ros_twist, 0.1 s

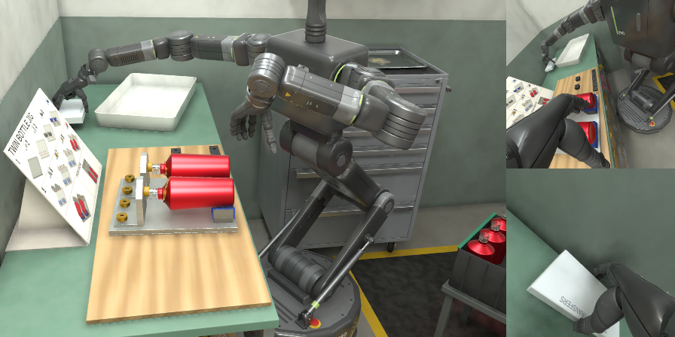R 514 -739 48, -5 -17 -99, 88 -47 4, 84, tips 15 -2 124, 24 97 125, 6 97 125, -10 43 56, -22 42 51. L 395 202 248, -16 11 -98, 17 98 8, 96, tips 15 12 123, 21 -106 124, 4 -106 125, -13 -107 122, -28 -104 102. Base. Camera 1142 1056 762, -58 -67 -46, -78 63 5

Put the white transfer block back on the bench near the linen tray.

right_twist: {linear: {x: 0.002, y: 0.000, z: -0.061}, angular: {x: 0.00, y: 0.00, z: 0.00}}
right_gripper: {position: 0.069}
right_thumb: {thumb_x: 0.000, thumb_y: 0.000, thumb_z: 0.000}
right_index: {index_x: 0.000, index_y: 0.000, index_z: 0.000}
right_middle: {middle_x: 0.000, middle_y: 0.000, middle_z: 0.000}
right_ring: {ring_x: 0.000, ring_y: 0.000, ring_z: 0.000}
right_little: {little_x: 0.000, little_y: 0.000, little_z: 0.000}
left_twist: {linear: {x: 0.000, y: 0.000, z: 0.000}, angular: {x: 0.00, y: 0.00, z: 0.00}}
left_gripper: {position: 0.096}
left_thumb: {thumb_x: 0.000, thumb_y: 0.000, thumb_z: 0.000}
left_index: {index_x: 0.000, index_y: 0.000, index_z: 0.000}
left_middle: {middle_x: 0.000, middle_y: 0.000, middle_z: 0.000}
left_ring: {ring_x: 0.000, ring_y: 0.000, ring_z: 0.000}
left_little: {little_x: 0.000, little_y: 0.000, little_z: 0.000}
cmd_vel: {linear: {x: 0.000, y: 0.000}, angular: {z: 0.00}}
